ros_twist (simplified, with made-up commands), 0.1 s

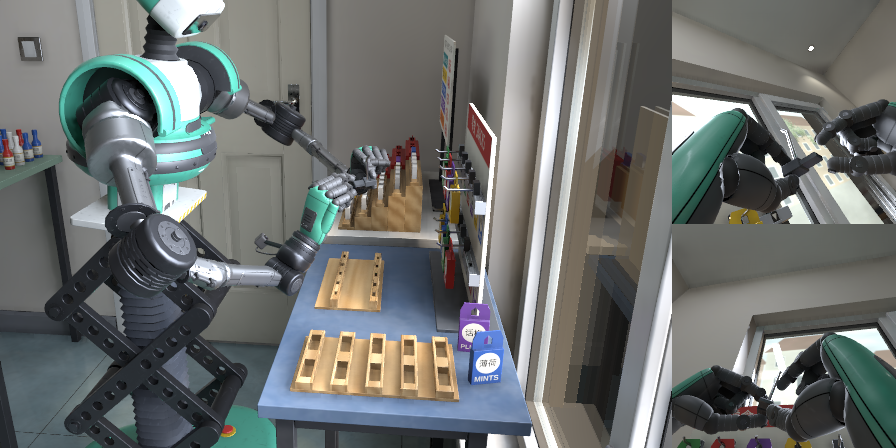R 422 -40 245, 67 71 22, -5 -26 97, 8, tips 15 30 125, 15 63 125, 6 44 75, -10 40 66, -21 39 59. L 465 -2 251, 36 -92 -18, 3 20 -98, 0, tips 15 -37 124, 16 -59 126, 7 -45 63, -10 -43 56, -22 -42 50. Base. Camera 528 -1213 583, -11 94 -33, 99 11 0

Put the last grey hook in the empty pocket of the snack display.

right_twist: {linear: {x: 0.053, y: 0.060, z: 0.019}, angular: {x: 0.00, y: 0.00, z: 0.00}}
right_gripper: {position: 0.008}
right_thumb: {thumb_x: 0.000, thumb_y: 0.000, thumb_z: 0.000}
right_index: {index_x: 0.000, index_y: 0.000, index_z: 0.000}
right_middle: {middle_x: 0.000, middle_y: 0.000, middle_z: 0.000}
right_ring: {ring_x: 0.000, ring_y: 0.000, ring_z: 0.000}
right_little: {little_x: 0.000, little_y: 0.000, little_z: 0.000}
left_twist: {linear: {x: 0.000, y: 0.000, z: 0.000}, angular: {x: 0.00, y: 0.00, z: 0.00}}
left_gripper: {position: 0.000}
left_thumb: {thumb_x: 0.000, thumb_y: 0.000, thumb_z: 0.000}
left_index: {index_x: 0.000, index_y: 0.000, index_z: 0.000}
left_middle: {middle_x: 0.000, middle_y: 0.000, middle_z: 0.000}
left_ring: {ring_x: 0.000, ring_y: 0.000, ring_z: 0.000}
left_little: {little_x: 0.000, little_y: 0.000, little_z: 0.000}
cmd_vel: {linear: {x: 0.000, y: 0.000}, angular: {z: 0.00}}
